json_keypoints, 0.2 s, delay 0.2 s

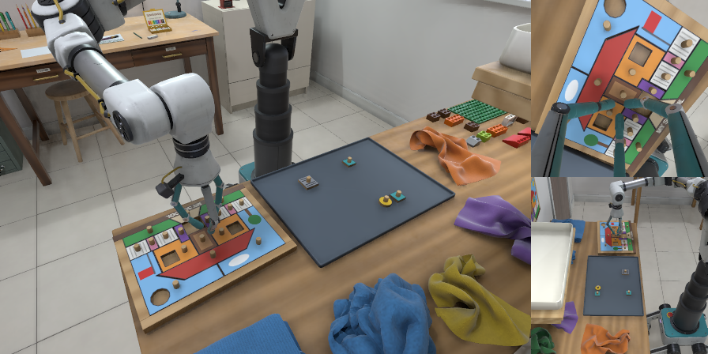R 455 -458 779, -2 1 -100, -100 1 2, 18, tips 0 -15 198, 13 8 199, -13 8 199. Base. Camera 912 -582 1288, -66 39 -64, 52 86 -1
{"arm": {"points": [457.9, -459.1, 898.9, 473.8, -458.1, 778.4, 436.2, -457.8, 779.3], "thumb": [0.0, -15.1, 198.4], "index": [13.1, 7.5, 198.6], "middle": [-13.2, 7.8, 198.8]}, "base": [0.0, 0.0, 0.000]}

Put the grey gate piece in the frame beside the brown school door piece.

{"arm": {"points": [443.5, -352.4, 903.4, 462.2, -349.7, 783.0, 420.6, -353.5, 783.8], "thumb": [0.0, -17.1, 199.4], "index": [15.1, 8.5, 199.6], "middle": [-15.2, 8.8, 199.8]}, "base": [0.0, 0.1, 0.000]}
